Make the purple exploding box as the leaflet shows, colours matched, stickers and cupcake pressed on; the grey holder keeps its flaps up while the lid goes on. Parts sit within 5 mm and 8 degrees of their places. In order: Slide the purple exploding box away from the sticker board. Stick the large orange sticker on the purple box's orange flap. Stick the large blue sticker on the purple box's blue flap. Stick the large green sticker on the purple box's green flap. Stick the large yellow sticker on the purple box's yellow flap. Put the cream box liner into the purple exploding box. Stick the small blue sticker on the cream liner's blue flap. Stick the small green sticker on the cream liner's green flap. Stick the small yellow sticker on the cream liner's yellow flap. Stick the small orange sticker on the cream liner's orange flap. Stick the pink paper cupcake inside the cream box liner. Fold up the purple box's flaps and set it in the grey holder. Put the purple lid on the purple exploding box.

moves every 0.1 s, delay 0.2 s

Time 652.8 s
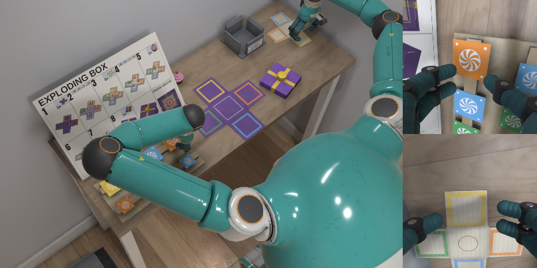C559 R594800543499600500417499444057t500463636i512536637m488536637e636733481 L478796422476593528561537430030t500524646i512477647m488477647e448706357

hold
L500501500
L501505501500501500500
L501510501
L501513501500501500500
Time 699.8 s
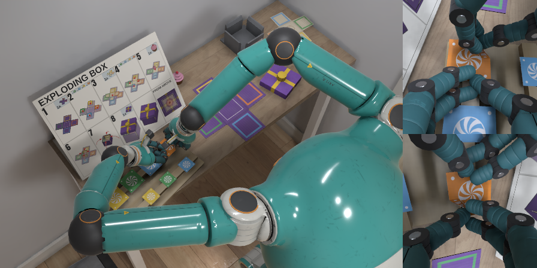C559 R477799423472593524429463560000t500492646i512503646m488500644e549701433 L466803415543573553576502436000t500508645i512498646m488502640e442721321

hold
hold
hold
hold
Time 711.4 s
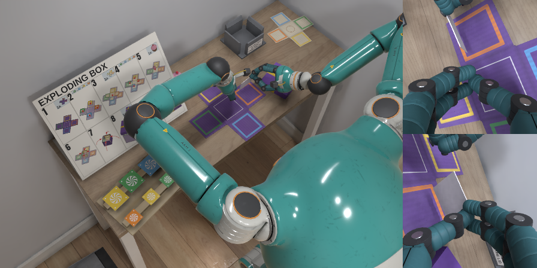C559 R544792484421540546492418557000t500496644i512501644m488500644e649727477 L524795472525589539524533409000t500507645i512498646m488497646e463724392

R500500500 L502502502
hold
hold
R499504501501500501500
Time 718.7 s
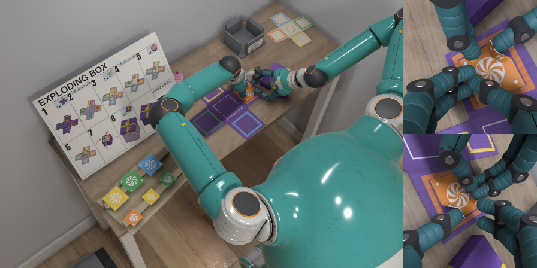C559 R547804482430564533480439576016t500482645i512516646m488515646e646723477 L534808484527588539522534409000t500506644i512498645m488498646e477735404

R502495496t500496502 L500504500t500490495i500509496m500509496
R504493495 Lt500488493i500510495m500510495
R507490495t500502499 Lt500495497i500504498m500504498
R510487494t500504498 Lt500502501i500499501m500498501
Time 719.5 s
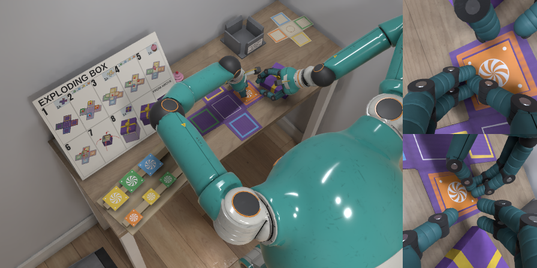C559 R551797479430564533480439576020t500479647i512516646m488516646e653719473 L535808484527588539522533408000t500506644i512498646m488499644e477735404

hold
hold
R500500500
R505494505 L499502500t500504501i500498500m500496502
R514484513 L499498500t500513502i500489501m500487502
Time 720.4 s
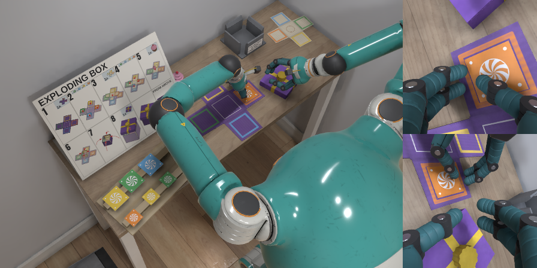C559 R559789483431565531476439576016t500483645i512516646m488516646e663715466 L535807484527588538523533408017t500519645i512486647m488484646e476735404

R509493512501487490500 L504497497492493502500
R507495510502486490500 L506497496490492503500t500499500
R506496509502486489500 L506497496489492503500t500496500m500501500
R506497508501486488500 L506498496489491503500m500501500
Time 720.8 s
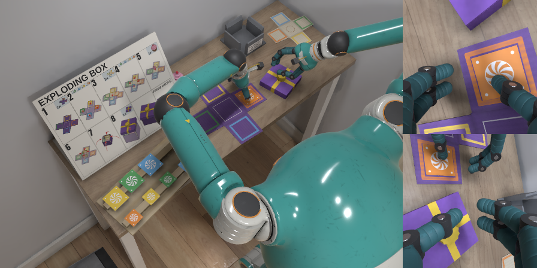C559 R563784489436573522457442569016t500483645i512516646m488516646e668712461 L536805483521593531530524408044t500534646i512473647m488472647e480732406

R505497508501485489500 L506498496489491503500t500497500
R505497509502485489500 L506498496489491503500
R505497509502486489500 L505498496489491503500
R505497509502486489500 L505499497489491503500t500499500
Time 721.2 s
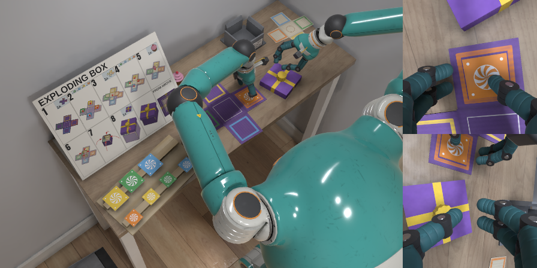C559 R566783493445583511434449555016t500483645i512516646m488516646e666710463 L538805480514598517541509409039t500529646i512473647m488473647e488730410

R505497509502486489500 L505500497489491503500
R505497509502486488500 L504503498490492503500
R505497509502486488500 L501505500492494502500
R504497509502486489500 L500506500494495502500
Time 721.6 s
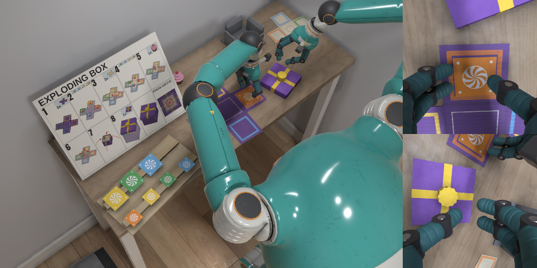C559 R569782497458591504416460538016t500483645i512516646m488516646e660708466 L540804479509600501553497416039t500528646i512473647m488473647e498731414

R504497509502486489500 L500506500494496502500
R505497509502486489500 L500507500496497501500
R505497509502486489500 L500508500
R505497509502486489500 L500505501
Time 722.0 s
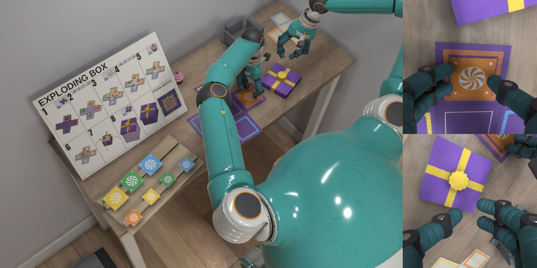C559 R571781500474597499405475517016t500483645i512516646m488516646e653705469 L540807478507599492559490420038t500528646i512473647m488473647e507734416

R504498509502486489500 Li500499500
R505498509502487489500 L501500500
R505498509502487489500 L501496499
R503498506501491492500 L504495494
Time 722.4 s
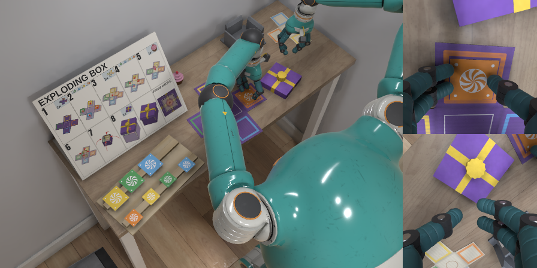C559 R574779504491600499401491495016t500483645i512516646m488516646e645704472 L540808479506599492560490421038t500528646i512474646m488473647e508735416

R501499502 L509497487
L508503489
L503507496
L501506499
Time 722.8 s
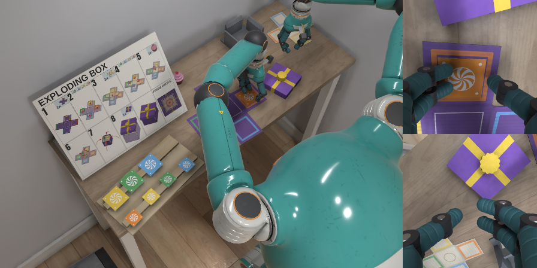C559 R575779506500600499401500485016t500483645i512516646m488516646e640703474 L543807475506599492560490421038t500528646i512473647m488473647e505733415

hold
L501500499
L501497499
L505496494
L509498487
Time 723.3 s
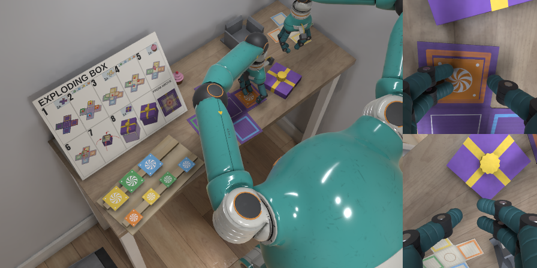C559 R575779506500600500401500485016t500483645i512516646m488516646e640703474 L543808475506600492560490421038t500528646i512473646m488473647e505734415

L507503489
L503507496
L500506500
hold
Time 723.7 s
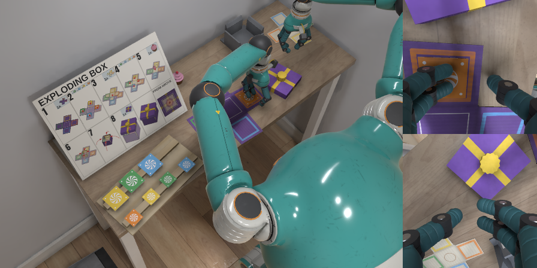C559 R575779506500600500401500485016t500483645i512516646m488516646e640703474 L546807471506599492560490421038t500528646i512473647m488473647e502732415

L501501500
L501496500
L501488500
L500479499
L499483499
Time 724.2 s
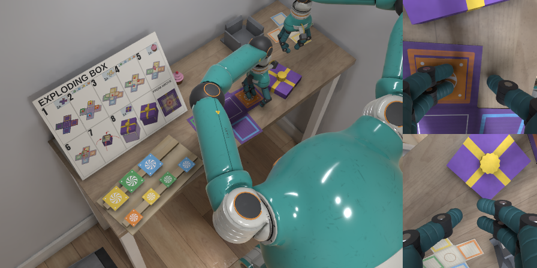C559 R575779506500600500401500485016t500483645i512516646m488516646e640703474 L546807471506599492560490421038t500528646i512473647m488473647e503732415

hold
hold
L485492488503498503500t500497500i500503500m500503500e479484494
Re499497499 L470485475506497505500t500497499e457471484
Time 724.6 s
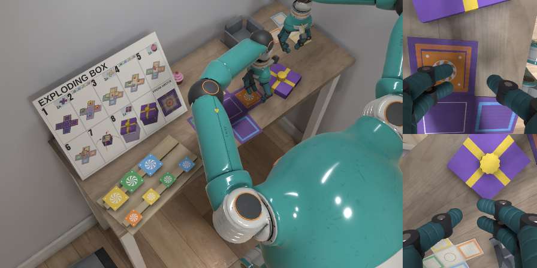C559 R575779506500600500401500485016t500483645i512516646m488516646e640703474 L546801471507599492560490421038t500528646i512473647m488473647e502729414

L461488469506497505500t500490497i500508498m500508498e451472477
L459496467505497504500t500497499i500502499m500502499
L458501467504497504500t500492498i500506498m500506498
L458500467505497505500t500503502i500499501m500498501
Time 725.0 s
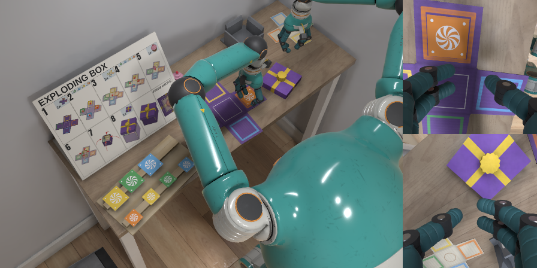C559 R575779506500600500401500485016t500483645i512516646m488516646e640702473 L535797462501600499563499422031t500524645i512476646m488477646e487720408

L459500467505497504500
L459500467504497504500
L459500467504497504500e470489465
L459500467504497505500e471489462
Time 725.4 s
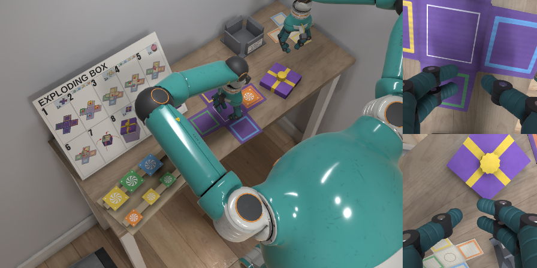C559 R575779506500600500401500485016t500483645i512516646m488516646e640702473 L517797447495600507566509426027t500522645i512478646m488478646e469714395

L459500467504497505500i500499500e475492462
L459501467504497505500
L459501467504498505500
L459501467504498505500
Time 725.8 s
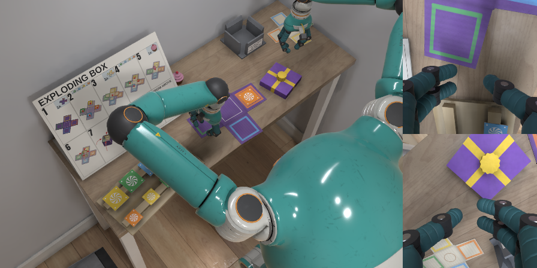C559 R575779506500600499401500485016t500483645i512516646m488516646e640702473 L499797432487598513569518430030t500524646i512478646m488477646e456710378

L459500467504497504500
L460500467504497504500e486499447
L461501468503497505500
L464502471503497505500
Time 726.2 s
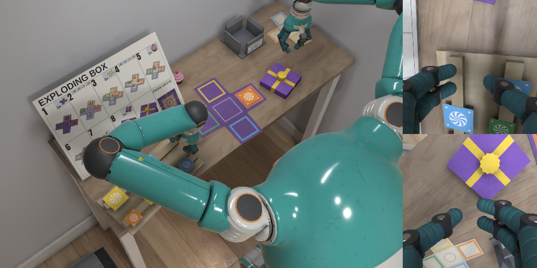C559 R575779506500600500401500485016t500483645i512516646m488516646e640702473 L480797418480596519570528434030t500524646i512477646m488477646e446710356

L470504476503498504500
L477505481502498503500
L487503490
hold
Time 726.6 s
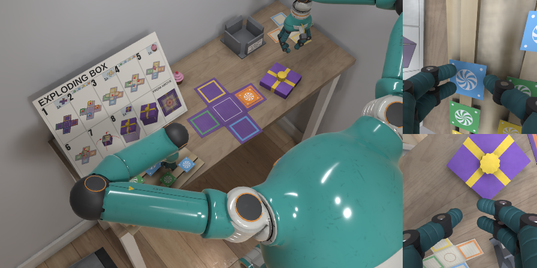C559 R575779506500600500401500485016t500483645i512516646m488516646e640702473 L465798405473593524570536438030t500524646i512477646m488477646e443711334

L500500500500500500500
hold
L501501500
L503506500500501500500
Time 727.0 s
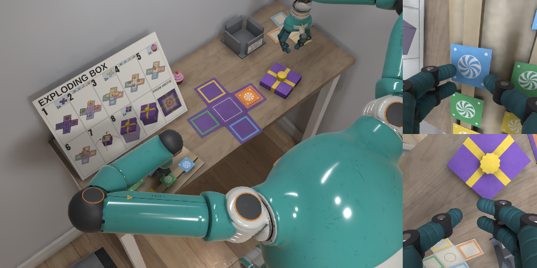C559 R575779506500600500401500485016t500483645i512516646m488516646e640702473 L461799402472593524570537439030t500524646i512477646m488477646e443712330

L505512500500502500500
L504513500
L501510500
L499506501
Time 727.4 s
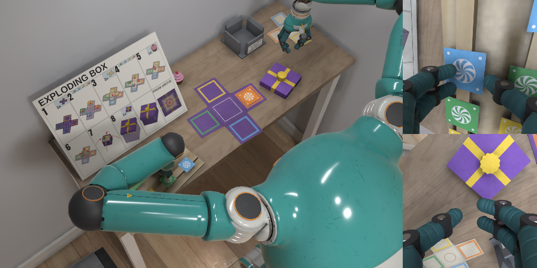C559 R575779506500600500401500485016t500483645i512516646m488516646e640702473 L463802402472593525569537438030t500524646i512477646m488477646e443713332

L499503502
L499501502
L498501502
L498499502
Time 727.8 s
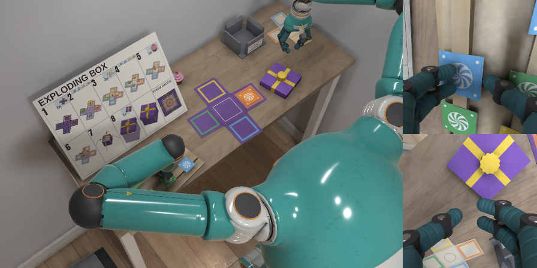C559 R575779506500600500401500485016t500483645i512516646m488516646e640702473 L463804402472593525569537438030t500524646i512477646m488477646e442715333

L498497501
L497495502
L498495502
L498497502
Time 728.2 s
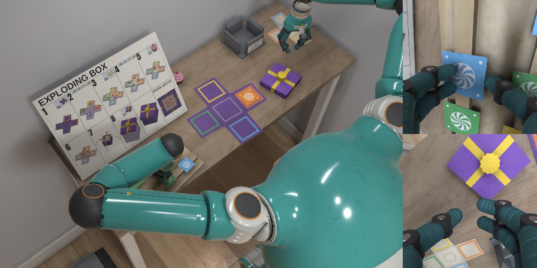C559 R575779506500600500401500485016t500483645i512516646m488516646e640702473 L462803403472593525569537438031t500525646i512477646m488477646e442714333

L497498502e501497501
L498498502e501496501
hold
hold
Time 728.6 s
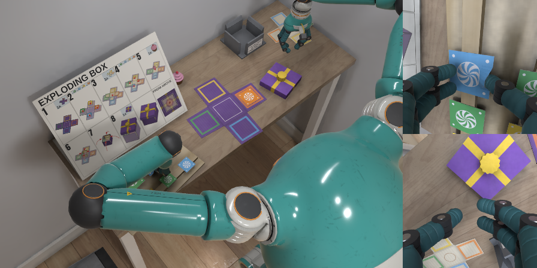C559 R575779506500600500401500485016t500483645i512516646m488516646e640702473 L461802404472593525569537438031t500525646i512477646m488477646e443713333

hold
L501501499t500494499i500505500m500505500
hold
Lt500494500m500505500
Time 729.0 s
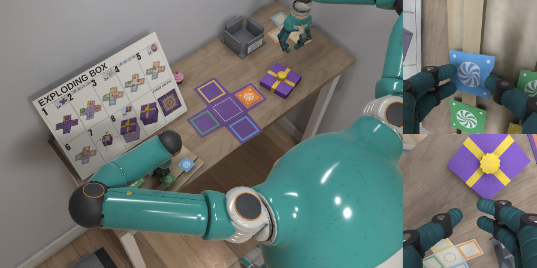C559 R575779506500600500401500485016t500483645i512516646m488516646e640702473 L461802404472593525569537438031t500525646i512477646m488477646e443713333

L500502500t500495500i500505500m500505500
L501502499t500496500i500505500m500505500
Lt500495500i500505500m500505500
L501501499t500495500i500505500m500505500
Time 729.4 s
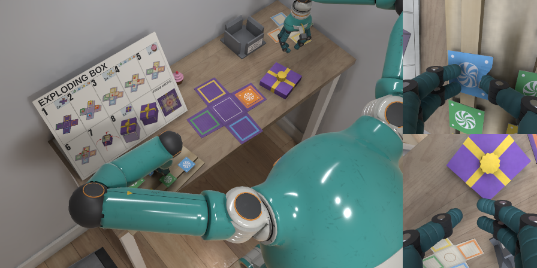C559 R575779506500600500401500485016t500483645i512516646m488516646e640702473 L461803404472593525569537438017t500517645i512483646m488483647e443713333

L501501499t500495500i500505500m500505500
L502501499t500495500i500505500m500505500
L502501498t500495500i500505500m500505500
L502500498t500495500i500505500m500505500
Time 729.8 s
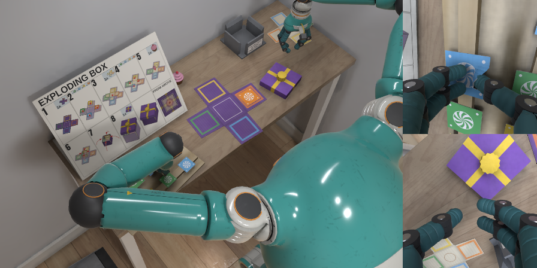C559 R575779506500600500401500485016t500483645i512516646m488516646e640702473 L462803403472593525569537438006t500512646i512489647m488489647e443713333

L501499499t500495500i500505500m500505500
L500498500t500497498i500502499m500502499
L500497500t500494496i500504497m500505497
L500497500t500490494i500506496m500507496
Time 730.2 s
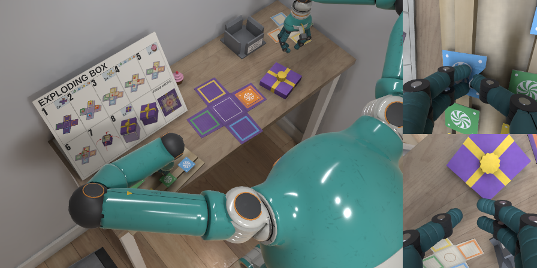C559 R575779506500600500401500485016t500483645i512516646m488516646e640702473 L462803403472593525569537438000t500509647i512493647m488493647e443713333

L501497499m500506497
L500497499t500491496
L500497500
L500498500i500506498
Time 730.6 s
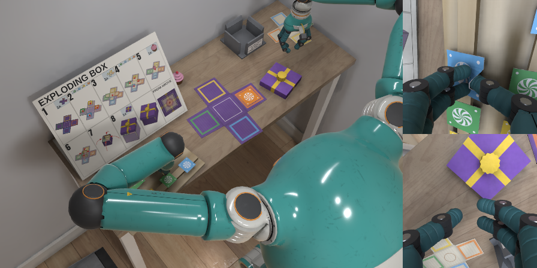C559 R575779506500600500401500485016t500483645i512516646m488516646e640702473 L463802403472593525569537438000t500507645i512493646m488494646e443713332

L500498500
L500497500
L500497500
hold
